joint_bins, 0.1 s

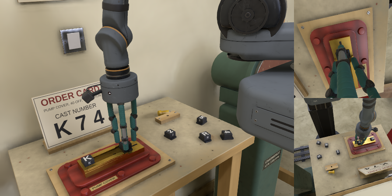R joints -41 15 47 122 -3 13 82, 461 240 935, 0 0 -100, -86 -51 0, 43. Torso joints 906. Base. Camera -86 520 1318, 77 -51 -38, -58 -82 -6

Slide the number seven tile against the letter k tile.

126 127 131 123 127 130 133 86 128 128 128 128
